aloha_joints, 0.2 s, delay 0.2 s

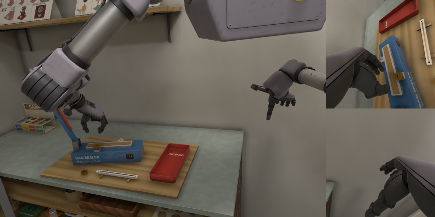R joints -36 7 131 143 60 -107, 304 -285 172, 33 -8 -94, 55 -79 26, 96, tips 15 -12 123, 26 105 124, 5 106 125, -16 106 122, -40 102 103. L joints -11 51 99 75 -62 -90, 401 473 168, 31 21 -93, -15 97 17, 34, tips 15 -22 124, 23 -72 125, 5 -71 125, -11 -40 66, -27 -38 59. Torso joints 722. Base. Camera -562 318 570, 93 -14 -34, -18 -98 -9
[-0.194, 0.893, 1.724, 1.309, -1.083, -1.566, 0.35, 0.015, -0.022, 0.124, 0.023, -0.072, 0.125, 0.005, -0.071, 0.125, -0.011, -0.040, 0.066, -0.027, -0.038, 0.059, -0.635, 0.118, 2.294, 2.496, 1.048, -1.874, 1.00, 0.015, -0.012, 0.123, 0.026, 0.105, 0.124, 0.005, 0.106, 0.125, -0.016, 0.106, 0.122, -0.040, 0.102, 0.103, 0.722, 0.000, 0.000, 0.000]

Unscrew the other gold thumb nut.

[0.049, 0.757, 1.415, 1.339, -1.398, -1.659, 0.36, 0.015, -0.023, 0.124, 0.023, -0.072, 0.125, 0.005, -0.071, 0.125, -0.011, -0.040, 0.066, -0.027, -0.038, 0.059, -0.635, 0.118, 2.294, 2.497, 1.049, -1.874, 1.00, 0.015, -0.012, 0.123, 0.026, 0.105, 0.124, 0.005, 0.106, 0.125, -0.016, 0.106, 0.122, -0.040, 0.102, 0.103, 0.722, 0.000, 0.000, 0.000]
